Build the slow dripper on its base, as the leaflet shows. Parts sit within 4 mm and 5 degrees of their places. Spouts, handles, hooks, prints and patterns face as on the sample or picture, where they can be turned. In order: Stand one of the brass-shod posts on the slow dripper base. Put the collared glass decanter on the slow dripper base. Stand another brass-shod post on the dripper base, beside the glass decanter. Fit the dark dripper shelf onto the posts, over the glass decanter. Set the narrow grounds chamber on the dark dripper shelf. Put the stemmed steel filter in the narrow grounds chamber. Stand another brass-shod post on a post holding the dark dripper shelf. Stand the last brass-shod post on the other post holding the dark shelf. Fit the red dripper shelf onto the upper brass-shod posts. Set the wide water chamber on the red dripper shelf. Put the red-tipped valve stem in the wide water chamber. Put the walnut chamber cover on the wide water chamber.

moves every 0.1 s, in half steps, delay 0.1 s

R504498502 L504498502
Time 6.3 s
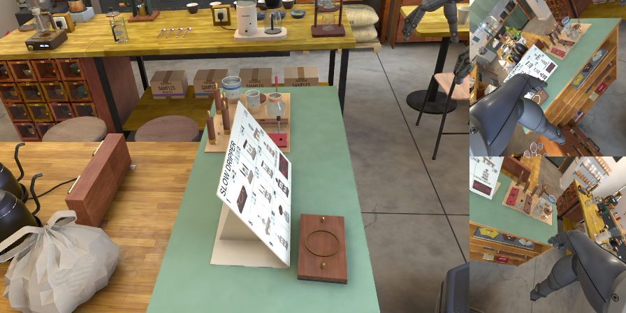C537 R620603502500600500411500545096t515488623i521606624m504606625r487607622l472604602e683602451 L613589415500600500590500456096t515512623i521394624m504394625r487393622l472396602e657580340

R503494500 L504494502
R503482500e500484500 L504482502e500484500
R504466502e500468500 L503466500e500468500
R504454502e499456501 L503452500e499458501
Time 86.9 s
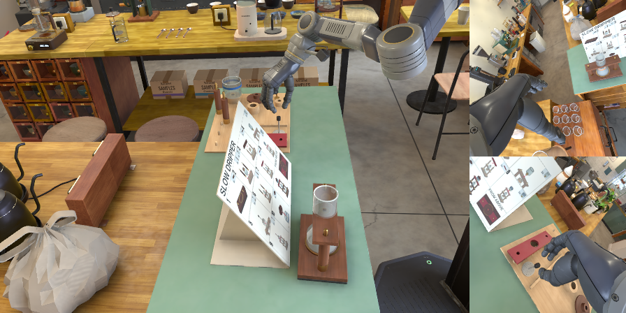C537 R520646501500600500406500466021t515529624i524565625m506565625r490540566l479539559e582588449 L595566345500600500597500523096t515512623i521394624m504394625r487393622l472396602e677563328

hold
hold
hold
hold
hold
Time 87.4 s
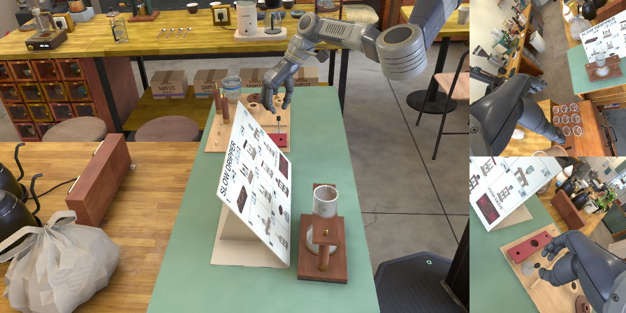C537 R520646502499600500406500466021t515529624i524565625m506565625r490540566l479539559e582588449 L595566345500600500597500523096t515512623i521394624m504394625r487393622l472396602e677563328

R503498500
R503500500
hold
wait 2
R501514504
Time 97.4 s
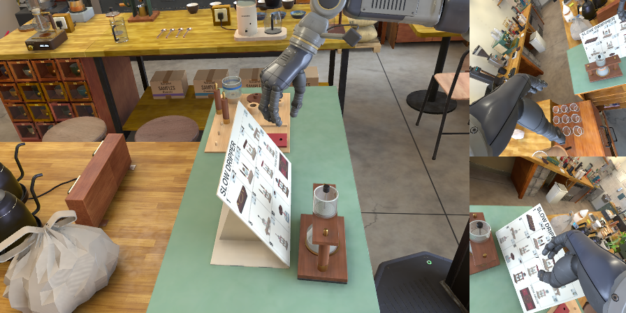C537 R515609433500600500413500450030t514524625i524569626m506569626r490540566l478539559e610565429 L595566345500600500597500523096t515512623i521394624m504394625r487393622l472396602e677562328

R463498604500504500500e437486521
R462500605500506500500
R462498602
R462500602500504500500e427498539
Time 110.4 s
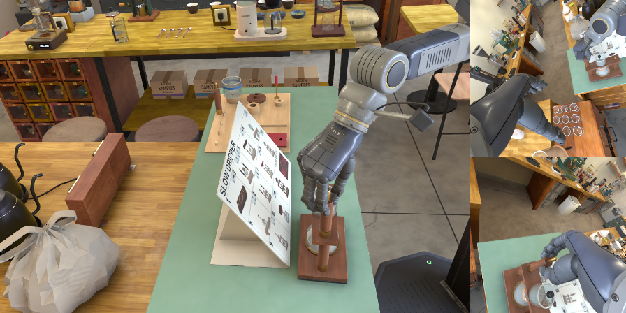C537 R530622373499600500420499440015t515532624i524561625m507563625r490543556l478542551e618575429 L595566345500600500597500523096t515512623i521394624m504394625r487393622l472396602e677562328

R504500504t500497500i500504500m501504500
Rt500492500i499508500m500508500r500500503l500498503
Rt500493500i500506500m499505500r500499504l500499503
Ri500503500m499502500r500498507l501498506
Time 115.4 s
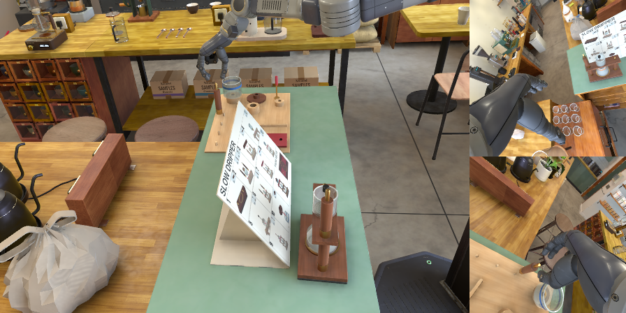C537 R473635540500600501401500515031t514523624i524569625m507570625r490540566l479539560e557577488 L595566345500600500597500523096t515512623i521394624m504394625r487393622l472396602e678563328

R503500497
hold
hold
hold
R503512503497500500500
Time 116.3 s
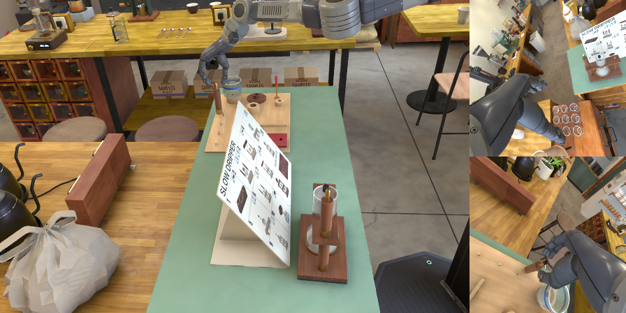C537 R473642539500600500401500515031t514524624i524569625m507570625r490540566l479539560e557581490 L595566345500600500597500523096t515512623i521394624m504394625r487393622l472396602e678563328

R503536500t500505500i500495500m500495500
R504518502t500504500i500495500m500495500
Rt500504500i500495500m500495500
Rt500504500i500495500m500495500
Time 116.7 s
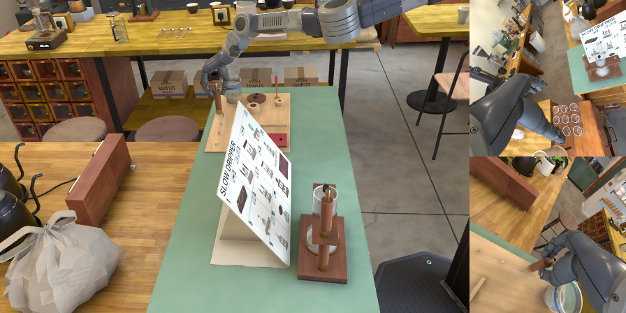C537 R473649539500600499401500515018t515530624i524562625m507563625r490540566l479539560e558583490 L595566345500600500597500523096t515512623i521394624m504394625r487393622l472396602e677563328

R501498501t500499500i500495500m499500500
Rt500505499i499498499m499498499
Rt501513496i499496498m499495497r500501498l500500498
Rt502516496i499496498m500494498r500500497
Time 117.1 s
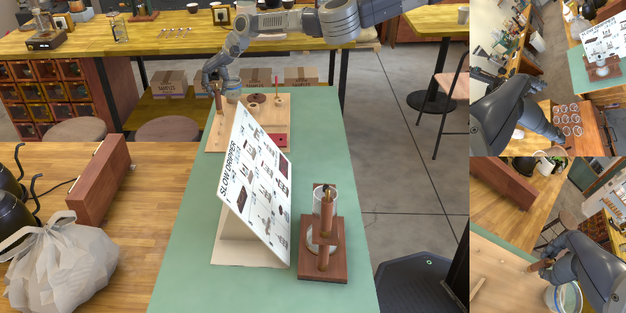C537 R473649539500600499401500516015t515530625i524560625m506561625r490540566l479539560e558583491 L595566345500600500597500523096t515512623i521394624m504394625r487393622l472396602e677563328

Rt502513496i499494498r500500497l501500497
Rm500494498r500500497
Ri498493498r500500497l501501497
Rr500500497
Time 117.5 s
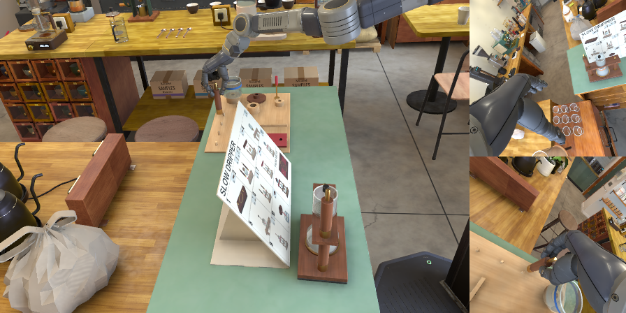C537 R473649539500600499401500515013t515532624i524560625m506561625r490540562l479539556e558583491 L595566345500600500597500523096t515512623i521394624m504394625r487393622l472396602e677563328

hold
R503496500t501512497r500501497l500500498
R503484500
R503466500
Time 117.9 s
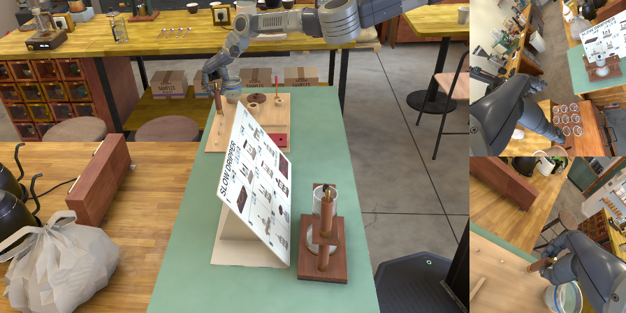C537 R473649539500600499401500516013t515532624i523560625m506561625r490541559l479540553e558583490 L595566345500600500597500523096t515512623i521394624m504394625r487393622l472396602e677563328

R509448495500498500500r500501498l500501498
R515434483t501513496m500493497
R528430463500496500500t501515495i499492497e507466444
R544436442500494500500t501517494i499491497m500492496r499501499l500501499e516468424
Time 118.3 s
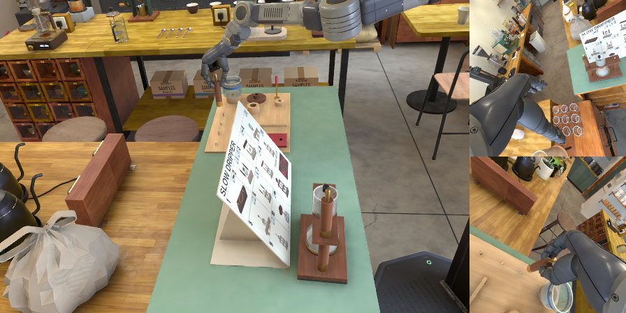C537 R474639538500600499401500515013t515532624i523560625m506561625r490541557l479541551e558579486 L594566345500600500597500523096t515512623i521394624m504394625r487393622l472396602e677563328

R557448427500492500500m500491496e530474409
R562458420500492500500t501517494i498491497r499501499e538482409
R565468414501492499500r500501500e545488414
R565474414501490499500e552490418
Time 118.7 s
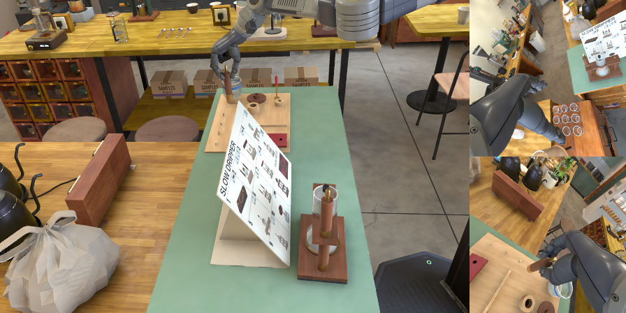C537 R487627520499600499400499509013t515532624i524560625m507560625r490542556l478542551e566572462 L595566345500600500597500523096t515512623i521394624m504394625r487393622l472396602e677563328

R565480414499490499500e559490420
R566484413499490499500e562494428
R563484410499492499500e568496433
R559482408499492499500e574490436
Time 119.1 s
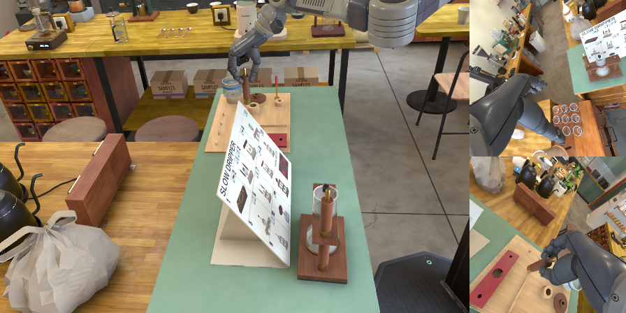C537 R501622501499600499400499502013t515532624i524560625m507560625r490543556l478542550e581571445 L595566345500600500597500523096t515512623i521394624m504394625r487393622l472396602e677563328

R556484408501490499500e580492441
R554484408501490499500e579492450
R549482407499490499500e582492456
R547484404499492499500e582492464
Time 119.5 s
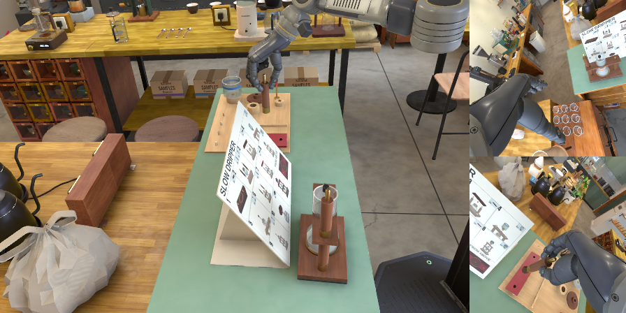C537 R513619480500600500400499495013t515532624i524560625m507560625r490543556l478542550e599569433 L595566345500600500597500523096t515512623i521394624m504394625r487393622l472396602e677563328

R542482402500492500500e584494470
R541484401500490500500e584496476
R538482401500490500500e575498484
R534482399499490499500e568494488
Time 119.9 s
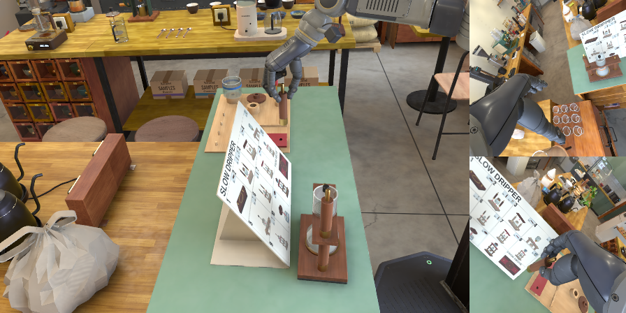C537 R521616460499600500401499489013t515532624i524560625m507560625r490543556l478542550e613568429 L595566345500600500597500523096t515512623i521394624m504394625r487393622l472396602e677562328

R531484399499492499500e560498493
R527482398500492500500e554496496
R526484396500490500500
R526486396499490499500
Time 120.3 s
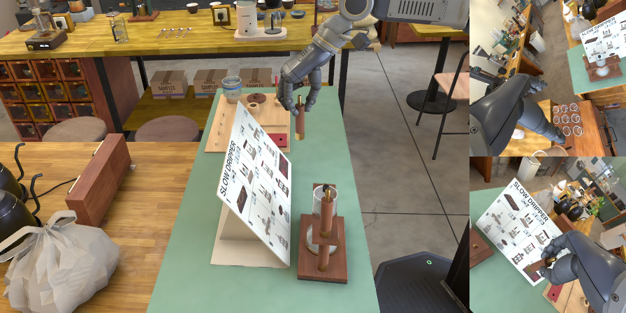C537 R528612434500600500402500482013t515532624i524560625m507560625r490543556l478542550e630568427 L595566345500600500597500523096t515512623i521394624m504394625r487393622l472396602e677563328

R527490398500492500500e534504501
R525496402499492501500e525502501
R522502416499492501500
R517510434500494500500
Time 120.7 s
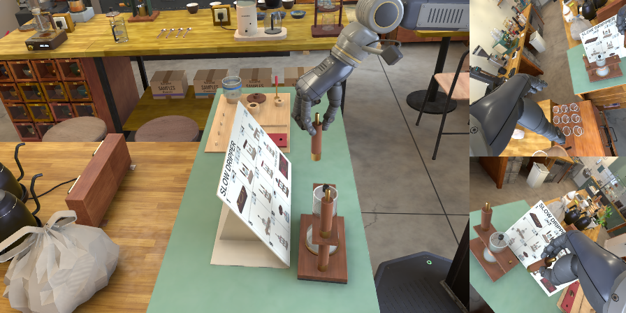C537 R533611412500600500403500475013t515532624i524560625m507560625r490543556l478542550e635569427 L595566345500600500597500523096t515512623i521394624m504394625r487393622l472396602e677563328

R511516462499496499500
R506518486
R503514500
R503506503
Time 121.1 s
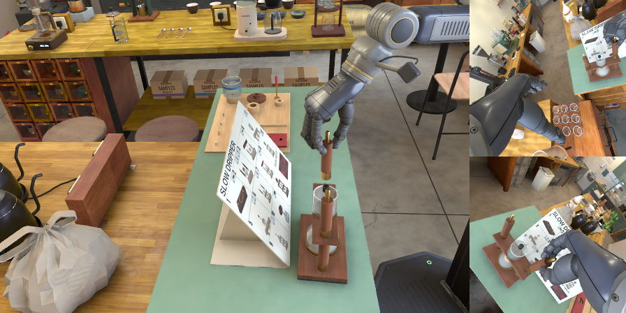C537 R535614404501600500404500473013t515532624i524560625m507560625r490543556l478542550e635572427 L595566345500600500597500523096t515512623i521394624m504394625r487393622l472396602e677563328

R503500503
hold
hold
hold
hold
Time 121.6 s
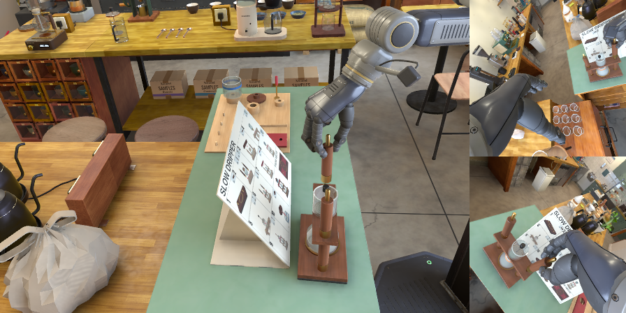C537 R535615404500600499404500473013t515532624i524560625m507560625r490543556l478542550e636572427 L595566345500600500597500523096t515512623i521394624m504394625r487393622l472396602e677563328

hold
R500498506
hold
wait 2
R501502501t502517494m499491496
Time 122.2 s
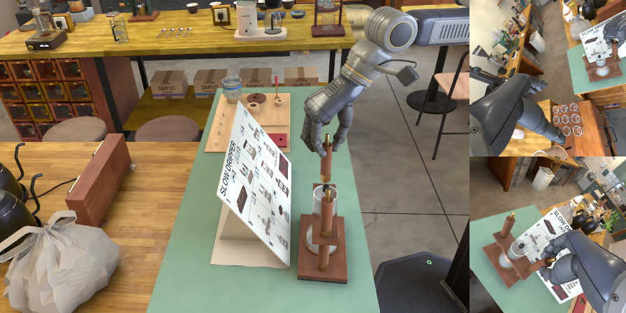C537 R535615404500600499404500473013t515532624i524560625m507560625r490543556l478542550e635572427 L595566345500600500597500523096t515512623i521394624m504394625r487393622l472396602e677563328

R501506501
R501510504
R501514504
R503514503
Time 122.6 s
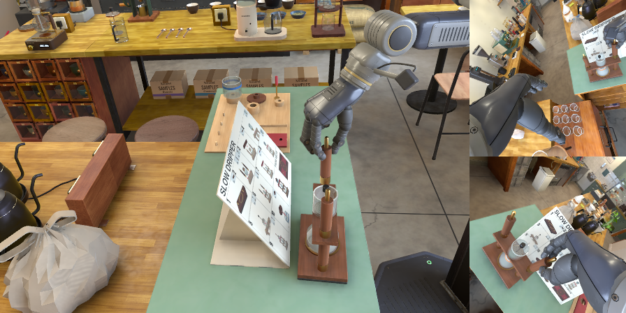C537 R535617404500600499404500473013t515532624i524560625m506560625r490543556l478542550e635573427 L595566345500600500597500523096t515512623i521394624m504394625r487393622l472396602e677563328

R506514503e504502502
R507510502
R507508502
R506508503
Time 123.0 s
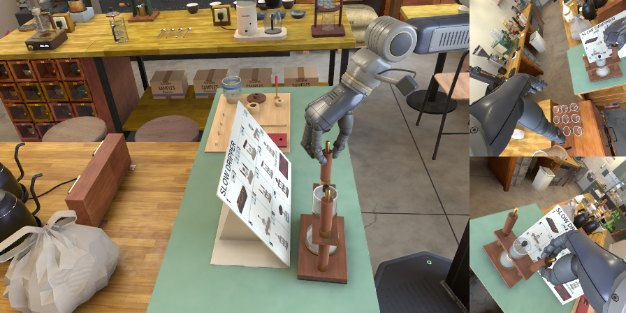C537 R536619404500600499404500473013t515532624i524560625m506560625r490543556l478542550e636573428 L595566345500600500597500523096t515512623i521394624m504394625r487393622l472396602e677562328

R501506504500500500500
hold
R501506504
Rt502520493i499489496m500490496
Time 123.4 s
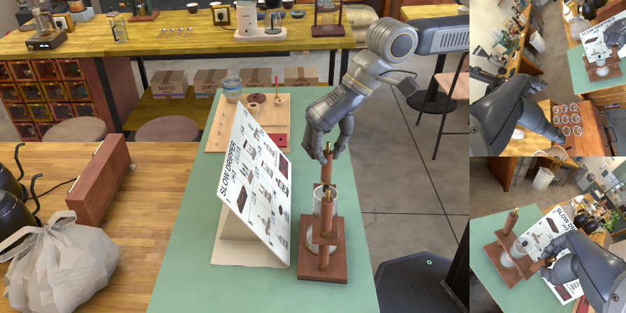C537 R535619404500600499404499473012t515532624i524560625m506560625r490543556l478542550e636574428 L595566345500600500597500523096t515512623i521394624m504394625r487393622l472396602e677563328

R503512503t503529488i498485494m499486493l500500501
R503518503t504530487
R504522504m499485493
R503524506501500499500
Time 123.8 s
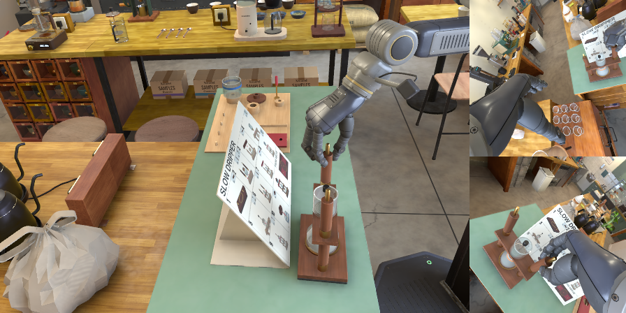C537 R536621404499600499404499473011t515534623i525559625m505560624r490543556l478542551e636575428 L595566345500600500597500523096t515512623i521394624m504394625r487393622l472396602e677562328

R501522504
R501520504
hold
R504516504
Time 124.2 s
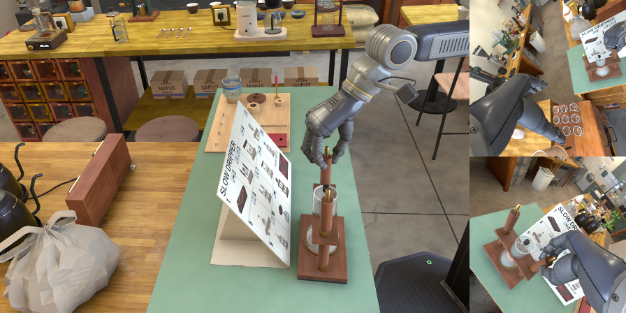C537 R535622404499600499404499473010t516534623i525559625m504560624r490543556l478542551e636576428 L595566345500600500597500523096t515512623i521394624m504394625r487393622l472396602e677562328

hold
hold
R504512504
R504508504t502522492i497488496m501489496
R503504506t500508498i499496499m501496499
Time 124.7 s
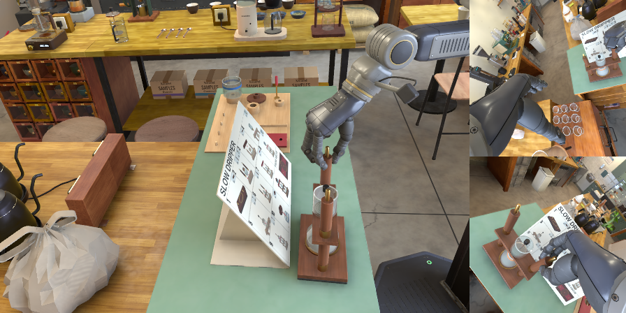C537 R536622404499600499404499473011t516534623i525559625m504560624r490543556l478542551e636576428 L595566345500600500597500523096t515512623i521394624m504394625r487393622l472396602e677563328

R503502506t500499500i500501500m500501500
Rt500498500i500502500m499502500
R503502503t500498500i500503500m499503500
Rt500497500i500504500m499504500
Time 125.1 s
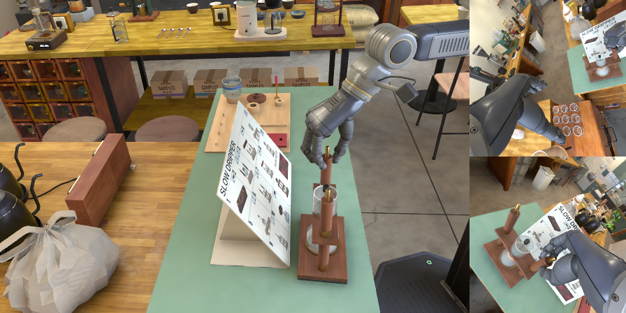C537 R536622404500600499404500473016t516531624i525562625m504562625r490543556l478542551e636576428 L595566345500600500597500523096t515512623i521394624m504394625r487393622l472396602e677563328

Rt500493500i499508500m501508500r500498503l501498502
Ri499506500m502506500r500497504l500499503
Rt499496500r500498506l501498505
R501496504i499501500m501501501l500500504
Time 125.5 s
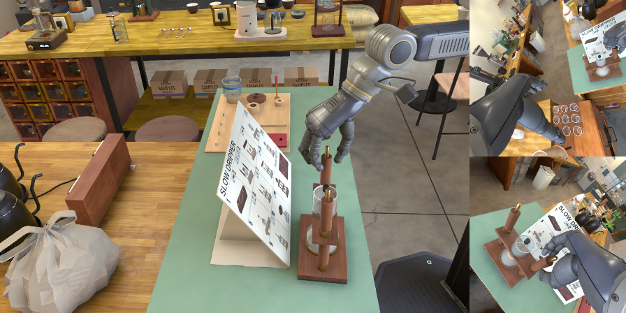C537 R536622404500600500404500473029t515525624i525569625m506569625r490540561l478540555e636576428 L595566345500600500597500523096t515512623i521394624m504394625r487393622l472396602e677562328

R501484504l500500502
R501472504500502500500r500500502l500500502
R498468516501508501500r500500502
R494470528501516501500r500500502e499488499
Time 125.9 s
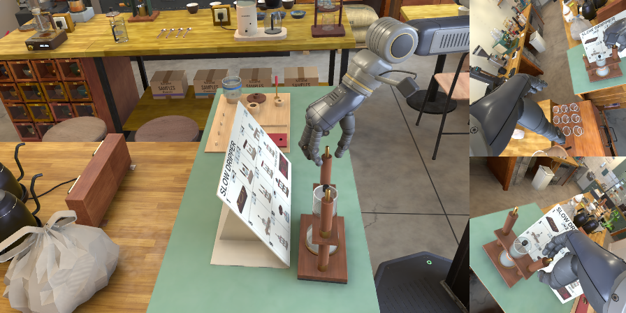C537 R535618405500600500403500476030t515524624i524570625m506570626r490540564l478540558e636574428 L595566345500600500597500523096t515512623i521394624m504394625r487393622l472396602e677562328

R489480541501524501500r500500502l501500501e496492498
R484488550501530504500t500495501i500505500m500505500
R483496555504534504500t500487501i500513500m500513500
R483502558504538504500i500512500l500499501
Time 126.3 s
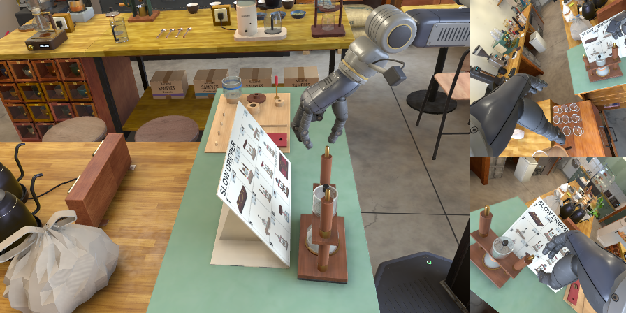C537 R532615415498600502400498497042t515519625i524576625m506576626r490540566l479540559e636575428 L595566345500600500597500523096t515512623i521394624m504394625r487393622l472396602e677562328

R481506559504538504500
R481506559504536504500e483518502
R480508557504536504500e480516502
R483510558504536504500e476518504
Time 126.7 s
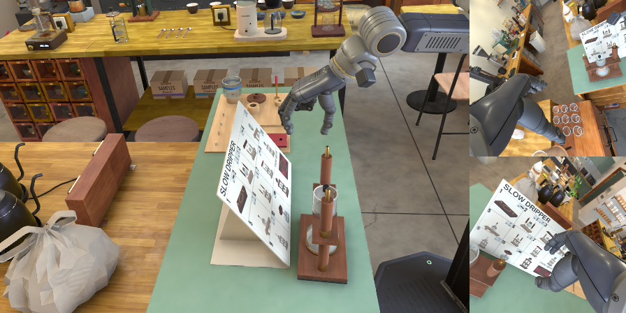C537 R527616427496600506403494525056t515511625i524583625m506583626r490540566l478539560e632579428 L595566345500600500597500523096t515512623i521394624m504394625r487393622l472396602e677563328

R481510559504538504500
R481510559503538503500
R480514557503536503500
R481512556504536504500
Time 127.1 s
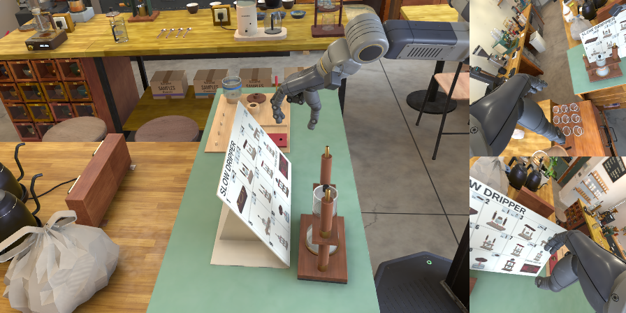C537 R523619440495599510414491551056t515511625i524583625m506583626r490540566l478539560e625584430 L595566345500600500597500523096t515512623i521394624m504394625r487393622l472396602e677562328

R483514558504536504500e464512506
R481514559504536504500
R481514559504536504500
R483516558504536504500
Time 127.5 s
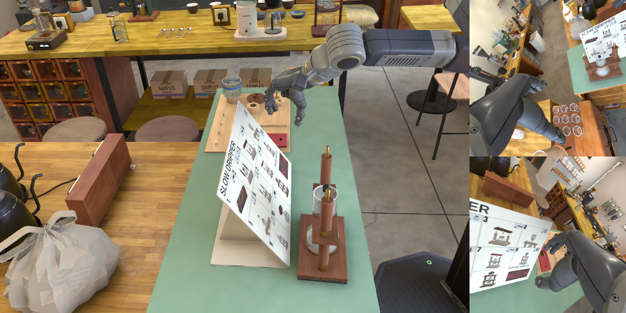C537 R518622452495599514432486572056t515511625i524583625m506583626r490540566l478539560e617587431 L595566345500600500597500523096t515512623i521394624m504394625r487393622l472396602e677563328

R484516550503532503500
R486514543503526503500
R491510534501520501500
R495506521501514501500e481496504
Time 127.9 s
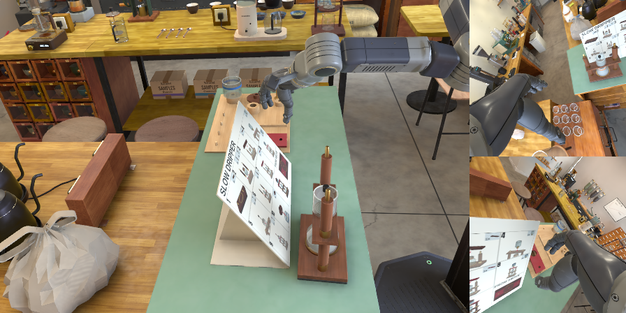C537 R515626461496598517449484584056t515511625i524583625m506583626r490540566l478539560e609589434 L595566345500600500597500523096t515512623i521394624m504394625r487393622l472396602e677563328

R500502511
hold
hold
hold
hold
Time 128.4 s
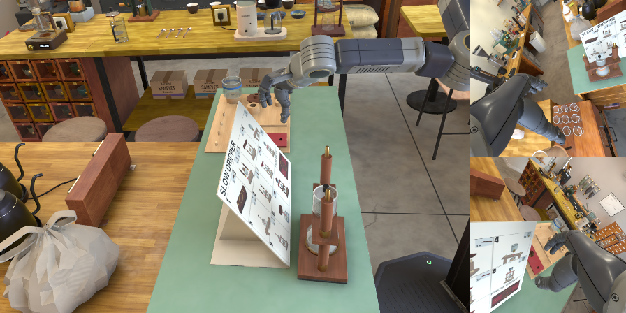C537 R514626462497598518451483585056t515511625i524583625m506583626r490540566l478539560e609589434 L595566345500600500597500523096t515512623i521394624m504394625r487393622l472396602e677563328

hold
hold
R501500501
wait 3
R498502510499506501500
R495506518499510501500
R492510529501518501500
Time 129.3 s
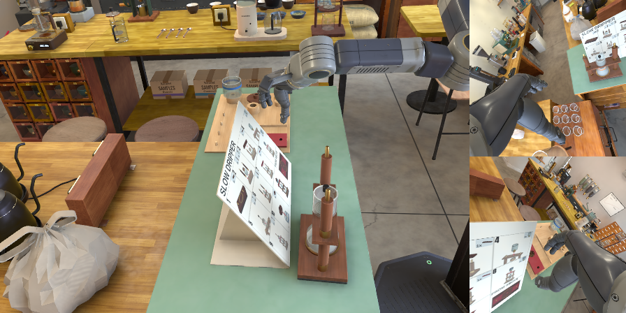C537 R514626463497598517453483587056t515511625i524583625m506583626r490540566l478539560e607589435 L595566345500600500597500523096t515512623i521394624m504394625r487393622l472396602e677563328

R489516538503524503500
R484522550503530503500
R481528556503534503500
R481534559504536504500e440500532
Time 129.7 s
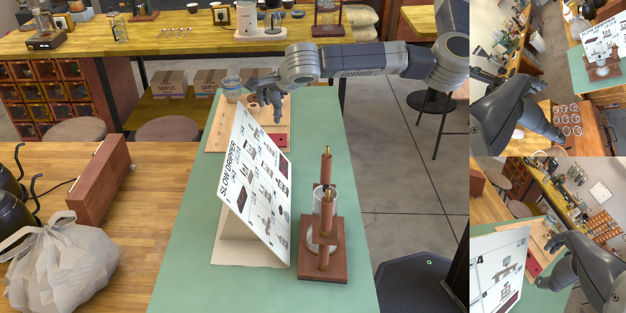C537 R511631472499598520471481594056t515511625i524583625m506583626r490540566l478539560e597591440 L595566345500600500597500523096t515512623i521394624m504394625r487393622l472396602e677563328

R481540559504538504500
R481552559503538506500
R481564556503534506500
R485574545503526503500
